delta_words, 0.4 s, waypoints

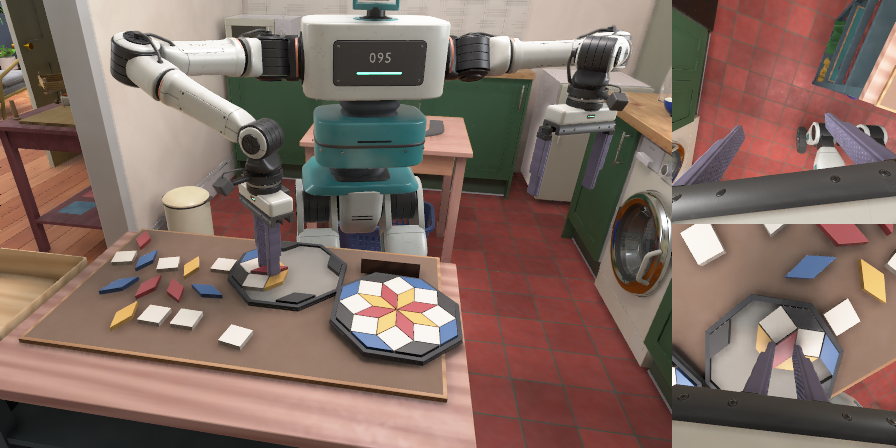R -127 508 767, 0 100 -1, -58 0 81, 28. L 476 378 881, 0 100 0, -96 0 -29, 128. Base. Camera 545, 1 48 88, 100 -1 0

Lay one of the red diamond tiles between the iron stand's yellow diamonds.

R down 2 open 15 L right 0 B500500500
